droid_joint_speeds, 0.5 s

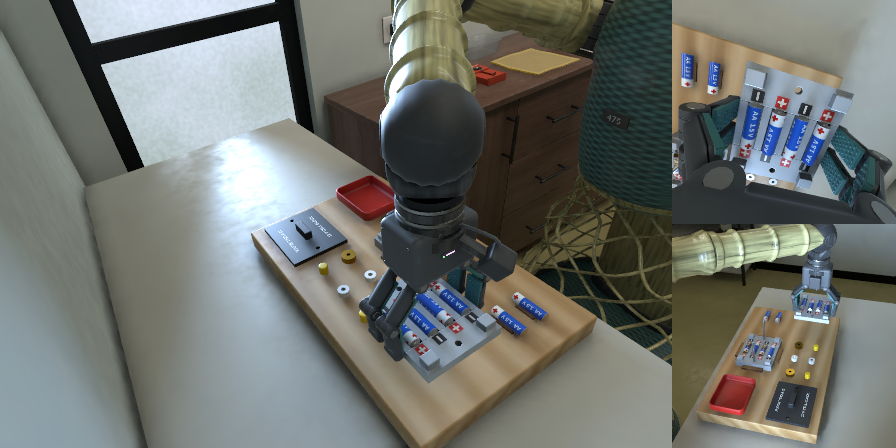R joints 111 -10 70 56 -60 -84 -40, 808 302 112, 0 -1 -100, 98 19 0, 104. Torso joints 479. Camera 982 591 504, -22 -77 -60, -93 35 -11

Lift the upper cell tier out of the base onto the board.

[-0.12, -0.01, -0.07, 0.04, -0.07, 0.13, 0.03, 0.00, -0.001]
